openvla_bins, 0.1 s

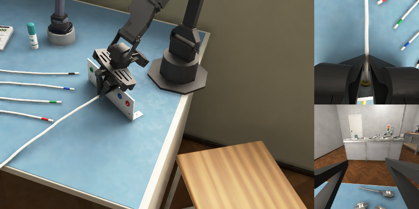R -874 -335 795, -19 71 -67, -97 -22 4, 66. L -161 -34 894, -45 70 56, -63 -69 35, 6. Camera 1407, 10 -72 -68

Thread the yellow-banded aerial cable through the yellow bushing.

128 128 128 128 128 128 255 129 128 128 128 128 128 0
